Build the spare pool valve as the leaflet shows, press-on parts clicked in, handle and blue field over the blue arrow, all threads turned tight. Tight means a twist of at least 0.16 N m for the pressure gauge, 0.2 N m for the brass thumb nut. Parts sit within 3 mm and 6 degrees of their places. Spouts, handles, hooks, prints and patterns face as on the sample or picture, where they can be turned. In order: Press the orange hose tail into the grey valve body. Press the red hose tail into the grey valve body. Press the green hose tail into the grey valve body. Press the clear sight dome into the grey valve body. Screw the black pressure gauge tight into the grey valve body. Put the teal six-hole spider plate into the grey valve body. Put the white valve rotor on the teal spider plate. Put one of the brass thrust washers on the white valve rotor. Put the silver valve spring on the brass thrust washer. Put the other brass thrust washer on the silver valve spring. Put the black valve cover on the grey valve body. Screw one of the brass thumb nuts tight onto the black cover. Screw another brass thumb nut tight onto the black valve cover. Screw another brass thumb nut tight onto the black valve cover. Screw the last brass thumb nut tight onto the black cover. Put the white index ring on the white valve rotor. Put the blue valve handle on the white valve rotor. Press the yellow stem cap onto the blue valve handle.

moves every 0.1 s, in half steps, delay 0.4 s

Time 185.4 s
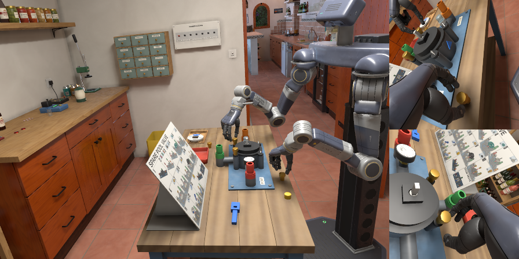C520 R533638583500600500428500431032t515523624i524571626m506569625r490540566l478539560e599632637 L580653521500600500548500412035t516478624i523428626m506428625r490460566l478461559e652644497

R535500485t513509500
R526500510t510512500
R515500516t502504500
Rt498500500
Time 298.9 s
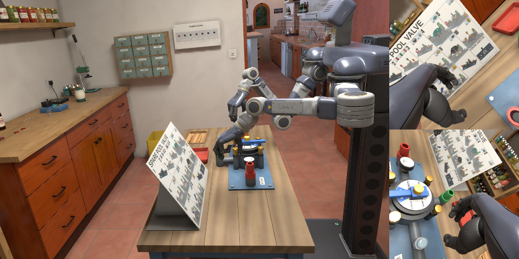C520 R548619589500600501428500431033t515523624i524571625m506571625r490540566l479539560e606632609 L523624502500600500595500469050t515486624i524421625m506421625r491460566l479461559e609567443

R540524399499464499500
R536534409497468500500
R524548443499478501500e531512493
R509556481499490501500e536518505
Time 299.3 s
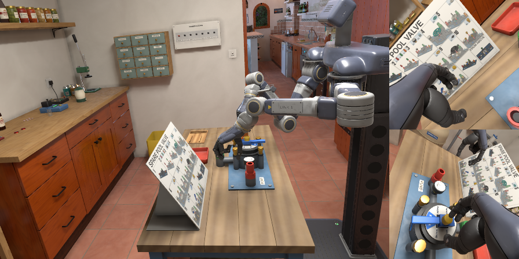C520 R557622564500600501453501412033t515523624i524571625m506571625r490540566l479539560e608632603 L523624502500600500595500469050t515486624i524421625m506421625r491460566l479461559e609567444

R501552501
R502540504
R502520504
hold
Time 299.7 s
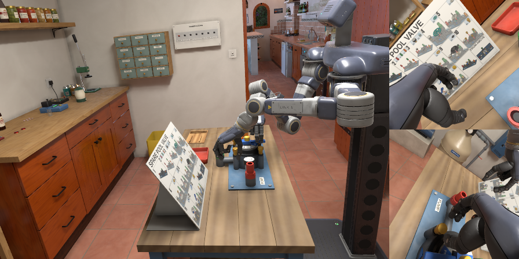C520 R563631548500600501472501404033t515523624i524571625m506571625r490540566l479539560e614634601 L523624501500600500595500469050t515486624i524421625m506421625r491460566l479461559e609566444

R501500501
hold
Rt500504500i500497500m500496500
R501498501500504500500i500496500
